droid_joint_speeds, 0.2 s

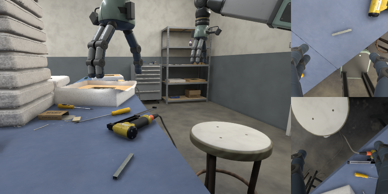R joints 7 109 150 0 -109 -97, 586 -238 278, 0 0 -100, 0 100 0, 126, tips 0 -75 146, 12 74 147, -12 74 147. L joints 10 106 175 0 -106 78, 614 272 257, 0 0 -100, -3 -100 0, 118, tips 0 68 146, 12 -67 147, -12 -67 147. Torso joints 579. Camera 342 570 273, 55 -81 -20, -83 -56 -1

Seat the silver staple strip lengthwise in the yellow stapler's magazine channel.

[0.06, 0.00, -0.005, 0.00, 0.00, 0.01, 0.00, 0.000, 0.000, 0.000, 0.000, 0.000, 0.000, 0.000, 0.000, 0.000, -0.01, -0.13, -0.020, 0.00, 0.13, -0.61, 0.20, 0.000, -0.018, 0.003, 0.000, 0.029, 0.003, 0.000, 0.029, 0.003, 0.000]
